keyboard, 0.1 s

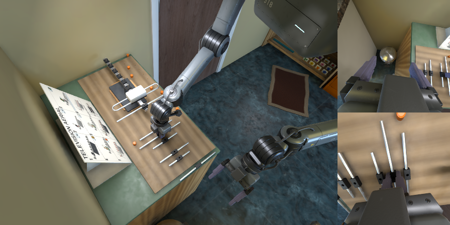R -4 939 475, 0 100 0, -61 0 79, 15. L 215 760 180, -53 76 -37, -57 0 82, 94. Base. Camera 967, 3 84 54, 100 -4 0

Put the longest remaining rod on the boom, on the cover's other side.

R> a1 r14 w1 x15
